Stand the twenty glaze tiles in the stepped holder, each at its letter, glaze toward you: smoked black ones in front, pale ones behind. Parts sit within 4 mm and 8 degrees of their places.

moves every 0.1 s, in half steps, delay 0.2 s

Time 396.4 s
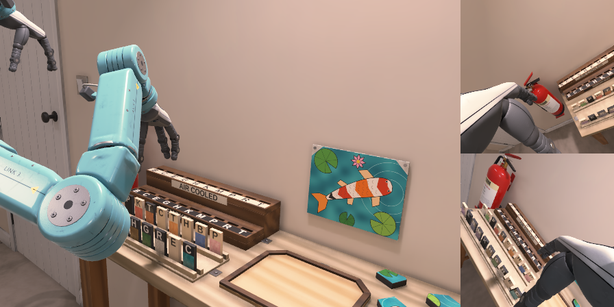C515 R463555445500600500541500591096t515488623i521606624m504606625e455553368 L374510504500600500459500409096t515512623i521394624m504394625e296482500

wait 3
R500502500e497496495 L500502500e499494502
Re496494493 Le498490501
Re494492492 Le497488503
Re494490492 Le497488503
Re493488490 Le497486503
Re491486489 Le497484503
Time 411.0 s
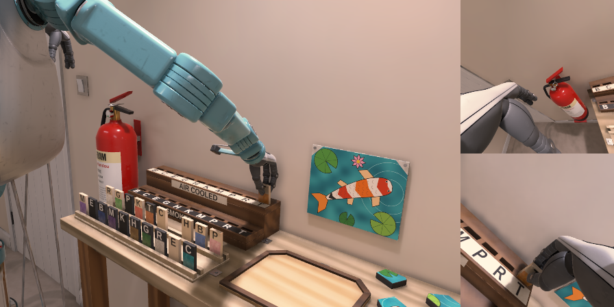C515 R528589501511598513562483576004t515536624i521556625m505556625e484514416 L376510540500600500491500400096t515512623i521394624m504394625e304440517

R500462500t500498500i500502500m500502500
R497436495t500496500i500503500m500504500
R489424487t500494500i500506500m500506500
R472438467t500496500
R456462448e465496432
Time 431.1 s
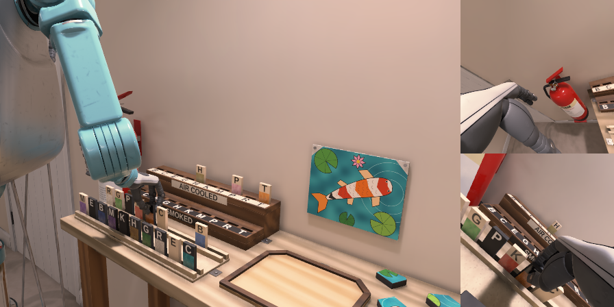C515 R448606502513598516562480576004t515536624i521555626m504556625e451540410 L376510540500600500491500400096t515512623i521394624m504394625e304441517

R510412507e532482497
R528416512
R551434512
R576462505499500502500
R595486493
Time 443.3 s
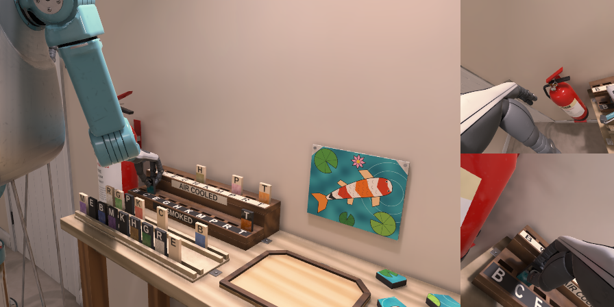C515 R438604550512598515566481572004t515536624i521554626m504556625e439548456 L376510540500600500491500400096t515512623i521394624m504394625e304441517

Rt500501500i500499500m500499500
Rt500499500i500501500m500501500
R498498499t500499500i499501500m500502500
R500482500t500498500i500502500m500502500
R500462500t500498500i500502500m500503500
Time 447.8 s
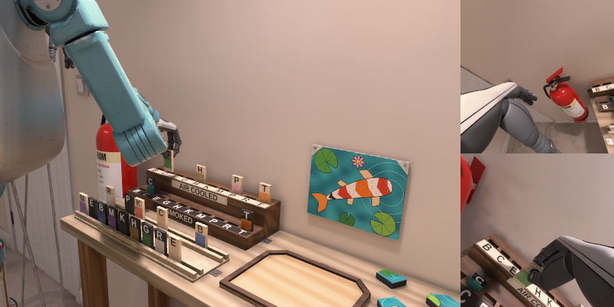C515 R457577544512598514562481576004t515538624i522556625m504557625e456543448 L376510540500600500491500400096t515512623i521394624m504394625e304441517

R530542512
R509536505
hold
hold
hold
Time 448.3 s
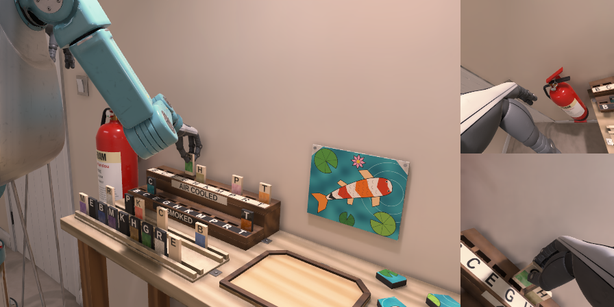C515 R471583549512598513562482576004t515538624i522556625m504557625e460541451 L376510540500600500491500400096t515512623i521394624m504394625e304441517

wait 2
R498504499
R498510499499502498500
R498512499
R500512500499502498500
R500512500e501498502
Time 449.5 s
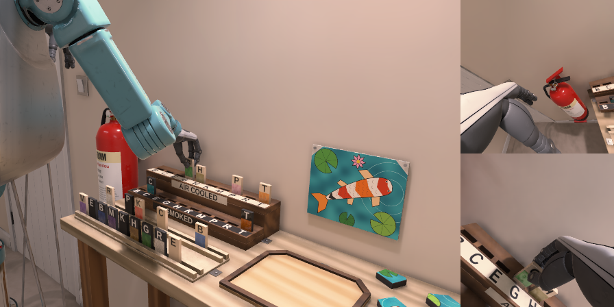C515 R470587549514598512563482575004t515538624i522556625m504557625e459541452 L376510540500600500491500400096t515512623i521394624m504394625e304440517

R500512500
R500510500
R500506500
Rm500493497
hold
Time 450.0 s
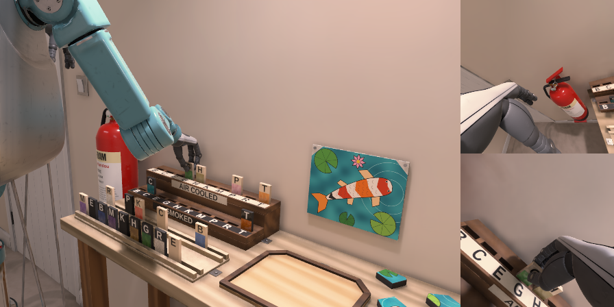C515 R470590549514598512563482575004t515538624i522556625m504557625e458542452 L376510540500600500491500400096t515512623i521394624m504394625e304440517

hold
R499502498t501508497i499495498m501497498
Rt500501500i500500501m501500500
Rt500499500i500501500m500501500
R500498500t500498500i500501500m500502500
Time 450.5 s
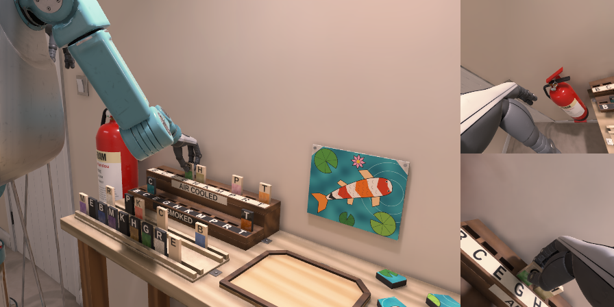C515 R470590549514598513563481575004t515537624i522556625m504557625e458542452 L376510540500600500491500400096t515512623i521394624m504394625e304440517

R500480500t500498500i500502499m500502500
R500456500498496501500t500498500i500503500m500503500
R498432499485480510500t500495500i500505500m500505500
R494420498469460520500
R484430491456438523500
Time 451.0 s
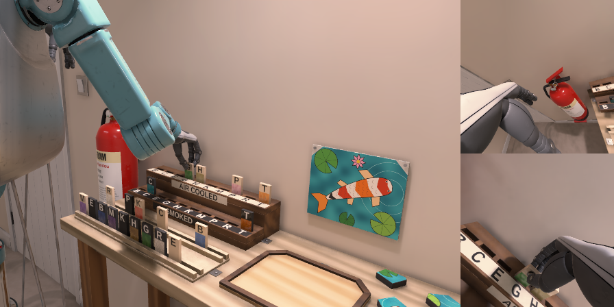C515 R470584549512599511561484577011t515534624i522560625m504561625e462539452 L376510540500600500491500400096t515512623i521394624m504394625e304440517

R469452483450420521500
R455480475455408512500
R448498471465402505500t501499500
R447514467481398503500
R450524465491394502500
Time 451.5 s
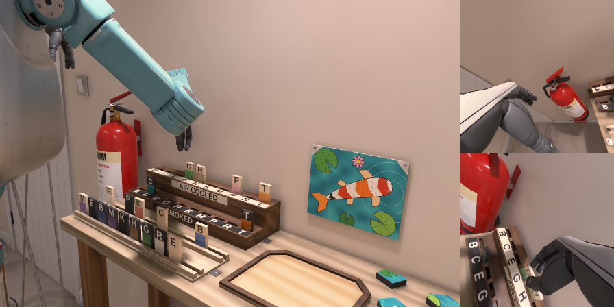C515 R464572544502598479511521597018t515530624i522564625m504564625e474528460 L376510540500600500491500400096t515512623i521394624m504394625e304440517

R452530464498394501500
R454532464499394502500
R454534464499396502500
R456536465499396502500
R458536465501394504500
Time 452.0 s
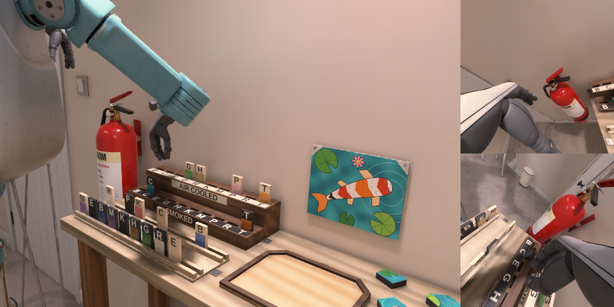C515 R450579534525596484423529557019t515530624i522564625m504564625e476524463 L376510540500600500491500400096t515512623i521394624m504394625e304440517

R460536466500396508500
R462536466497398520500
R465534469489402532500
R466536474477410544500
R465536476470420548500
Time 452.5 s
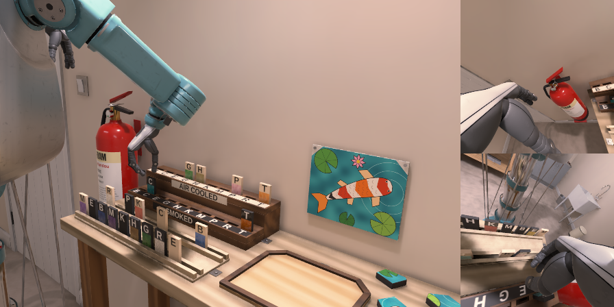C515 R439588526518598506406519470019t515530624i522564625m504564625e471526469 L376510540500600500491500400096t515512623i521394624m504394625e304440517

R463536475473440538500
R465536476478462525500
R478526483487480511500
R492510492
hold
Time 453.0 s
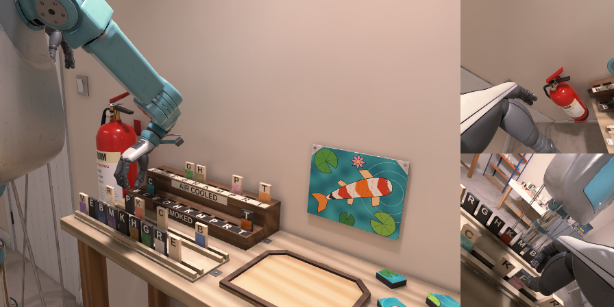C515 R429597519487598485436480425019t515530624i522564625m504564625e455528484 L376510540500600500491500400096t515512623i521394624m504394625e304440517

hold
hold
hold
R499520502500500500500t500504500i500495500m500495500
R499540502500498500500
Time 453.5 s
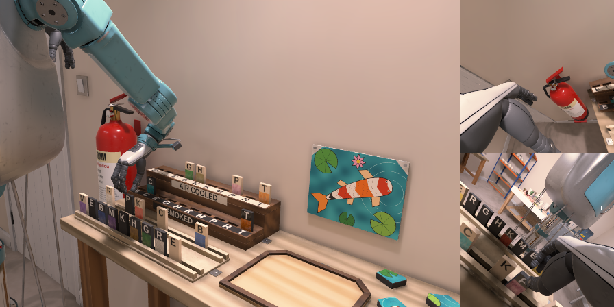C515 R428598518487598484437480425019t515530624i522564625m504564625e455528484 L376510540500600500491500400096t515512623i521394624m504394625e304440517

R498542501i500495500m500495500
R500534500t500503500i499495500m500495500
R502520501t500503500i500495500m500495500
Ri500495500m500495500
Rt499500500i500499499m500499499
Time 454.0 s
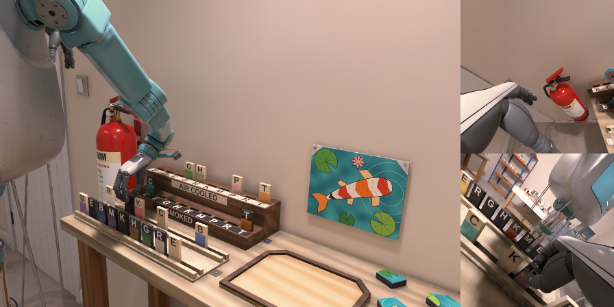C515 R428606518487598484438479424008t516534624i521557626m504557625e448528488 L376510540500600500491500400096t515512623i521394624m504394625e304440517

Rt500506498i499496498m500498499
Rt501513496i499492497m500497498
R498496499t502517494i499489496m500495498
R498478499
R500456500502502501500i499489496m500494498
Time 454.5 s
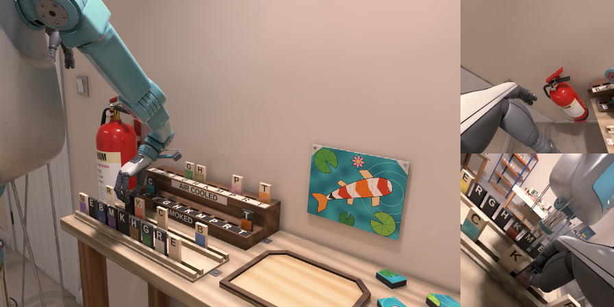C515 R429606518487598484438480424004t515535624i521555625m504555625e448528489 L376510540500600500491500400096t515512623i521394624m504394625e304440517

R502446499508512492500
R504444495514524485500
R502444494517530482500
R504442495520536479500
R510438493521554469500
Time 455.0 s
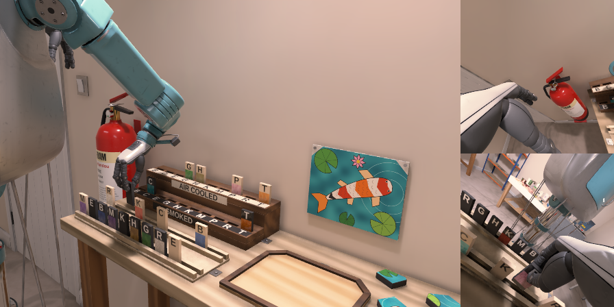C515 R429593518495600494427493432004t515536624i521554626m504555625e463529475 L376510540500600500491500400096t515512623i521394624m504394625e304440517

R524436488521574460500
R546456486517590463500
R564484485508600473500
R577502484502604486500
R583508486499606496500
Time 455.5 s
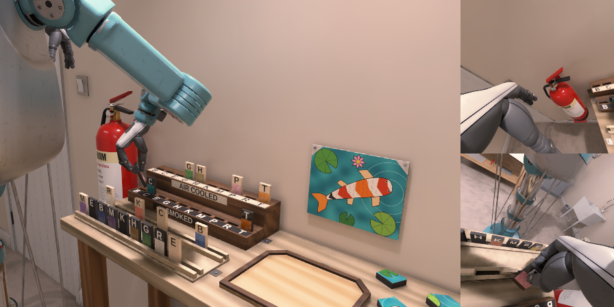C515 R440581515527596501404527495004t515536624i521554626m504555625e480523456 L376510540500600500491500400096t515512623i521394624m504394625e304440517

R585510484498606499500
R585510484498606499500e525470432
R585510484500608500500e516476436
R586510482500608500500e510480441
R588510481502606501500e504484441
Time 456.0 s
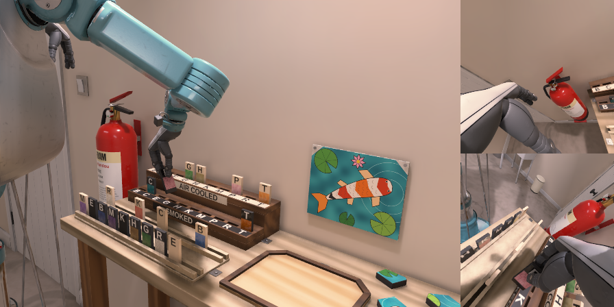C515 R462584510517596477441529576004t515536624i521554626m504555625e488515438 L376510540500600500491500400096t515512623i521394624m504394625e304440517

R586510481508604500500e493498436
R585510478523602498500e469522417
R582512473539598494500e435552399
R581518471550590483500e394582396
R577528470551578475500e359602419
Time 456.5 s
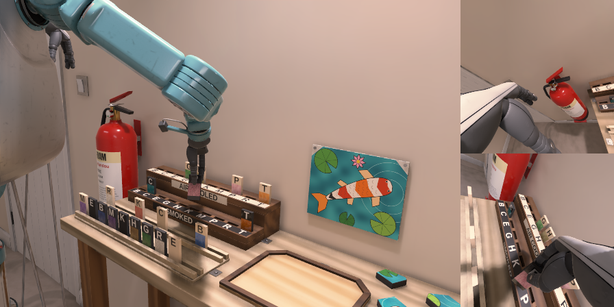C515 R483586506496599487527513595004t515536624i521554626m504555625e482517418 L376510540500600500491500400096t515512623i521394624m504394625e304440517

R552542477538552477500e372590460
R526554489519528485500e410562494
R509540498
R499518502502502499500
hold
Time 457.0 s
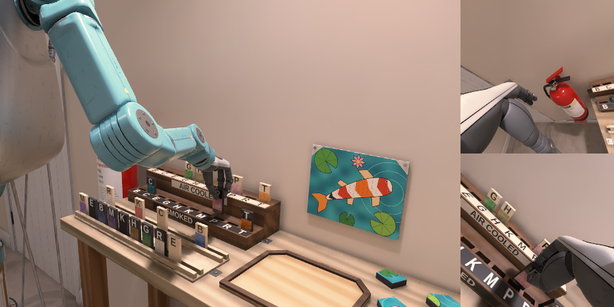C515 R496596502511598513563482576004t515536624i521554626m504555625e458535408 L376510540500600500491500400096t515512623i521394624m504394625e304441517

Rt500516494m501495497
hold
hold
hold
R500504500501500498500
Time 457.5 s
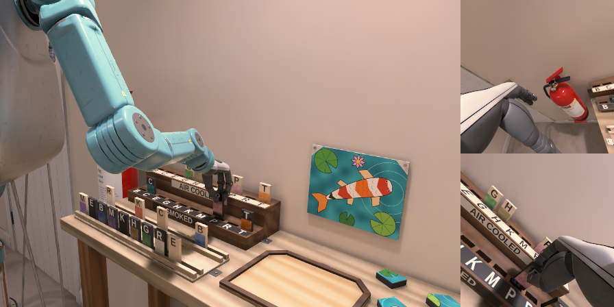C515 R496596502511598514563482576004t515536624i521554626m505555625e457535408 L376510540500600500491500400096t515512623i521394624m504394625e304440517

R500508500503498497500
R500512500505496497500
R500514500
R500512500
R500512500
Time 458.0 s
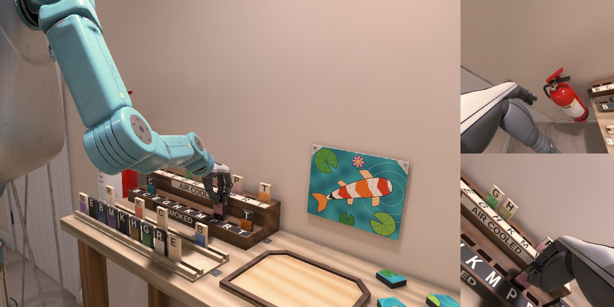C515 R496599502513598516561479576004t515536624i521554626m505555625e456536408 L376510540500600500491500400096t515512623i521394624m504394625e304441517

R500512500
R499510502
R499510502
R500512500t502515495
R500512500
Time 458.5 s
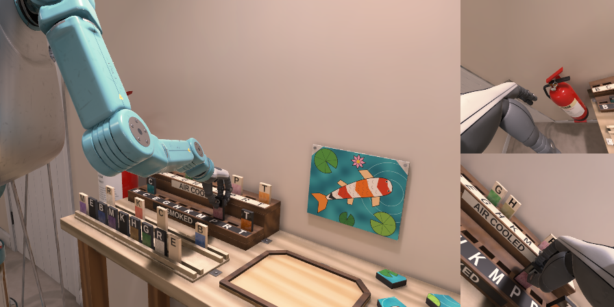C515 R496602502513598516561479576004t515536624i521554626m505555625e455537409 L376510540500600500491500400096t515512623i521394624m504394625e304441517

R500510500
R500506500
hold
hold
R501502498t501511496i500492497m500496498
R499502498t500503499i500498499m500499499
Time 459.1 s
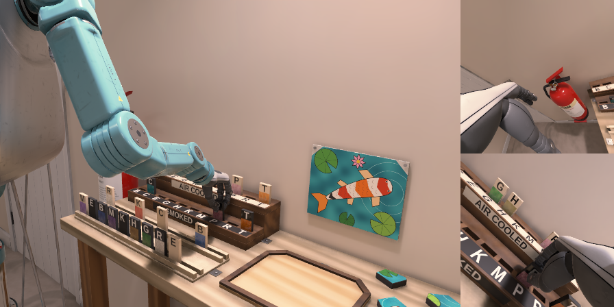C515 R496603502513598516561479576004t515536624i521554625m505555625e454538410 L376510540500600500491500400096t515512623i521394624m504394625e304440517

Rt500499500i500501500m500501500
R500498500t500499500i500502500m500502500
R500480500t500498500i500502500m500502500
R501456498t500498500i500502500m500502500
R494430490t500494500i500507500m500507500
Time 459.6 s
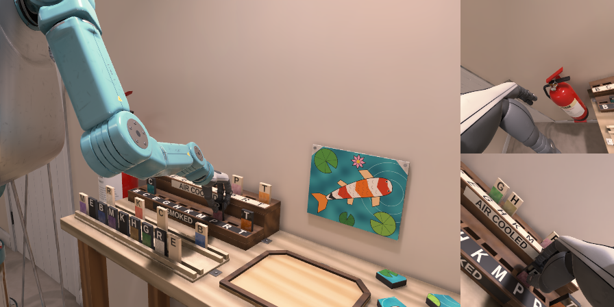C515 R496603502512598516561479576008t515534624i521557626m505557625e455537409 L376510540500600500491500400096t515512623i521394624m504394625e304441517

R483418481t500496500i500507500
R464434459t500498500
R446462435500502500500
R435492422
R432514417
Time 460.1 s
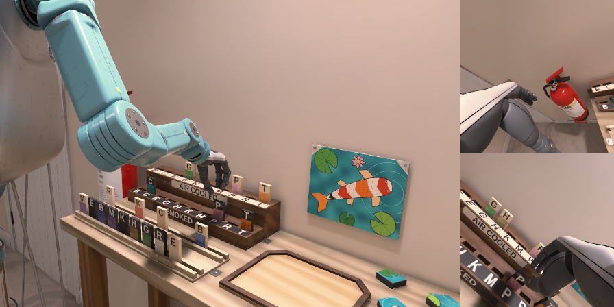C515 R492587497513598516561479576019t515529624i521564626m505564625e455532401 L376510540500600500491500400096t515512623i521394624m504394625e304440517

R431530419e415474439
R433536419e411470448
R433536421500502500500e404470457
R435536422e401468466
R444532432e422470476
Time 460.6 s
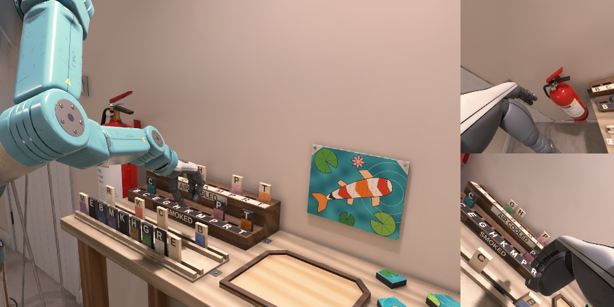C515 R473591474513598516562479576020t515529624i521564626m505564625e429524382 L376510540500600500491500400096t515512623i521394624m504394625e304440517

R456526448e449474484
R476518473e477486492
R492508492e494496498
Re502500501
hold
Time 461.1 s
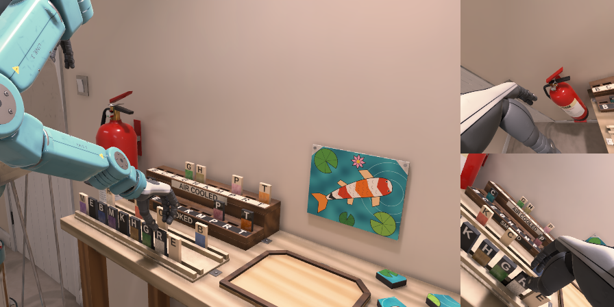C515 R462598461513598517562479575020t515529624i521564626m505564625e416519378 L376510540500600500491500400096t515512623i521394624m504394625e304440517

hold
hold
hold
hold
hold
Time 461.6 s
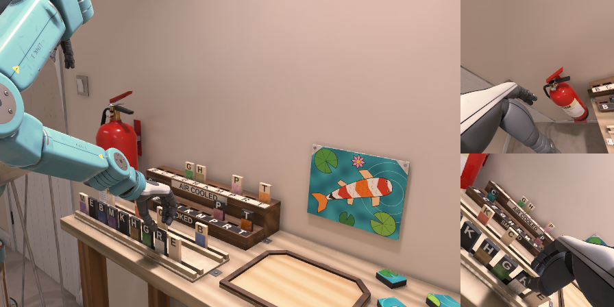C515 R462598461513598516562479575020t515529624i521564626m505564625e416519378 L376510540500600500491500400096t515512623i521394624m504394625e304440517

hold
hold
hold
R501518498t500502500i500496499m500498500e505508505
R501538498t500504500i500494499m500495500e509516511
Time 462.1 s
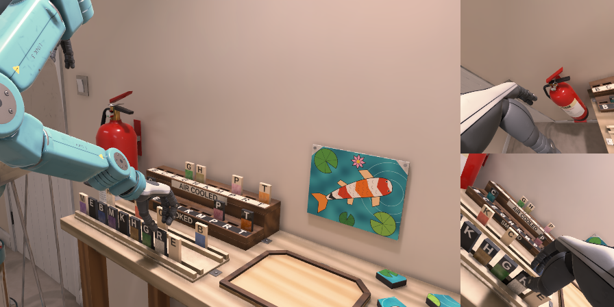C515 R462598461513598516562479575020t515529624i521564626m505564625e416519378 L376510540500600500491500400096t515512623i521394624m504394625e304440517

R502542501i500495500e508520515
R499534502500498500500t500504500i500496500m500495500e505516512
R500520500t500503500i500496500m500495500
Rt500503500i500495500m500495500
R500500500t500499500m500495500
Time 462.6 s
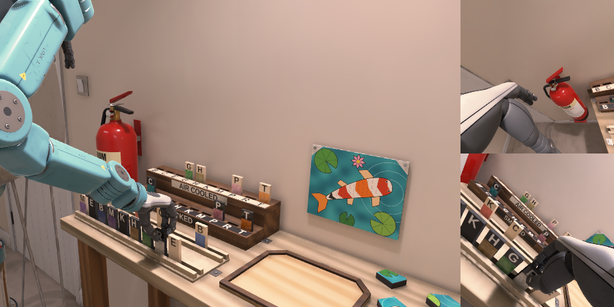C515 R462606461513598516562479576009t515534624i521558625m505558625e418523381 L376510540500600500491500400096t515512623i521394624m504394625e304440517

Rt500503499i500499499m500499499
Rt501510497i500496498m500499498
R500496500t502517495i499493497m500497498
R500476500t502516495i499491497m500495498
R502452501i499490496m500494498
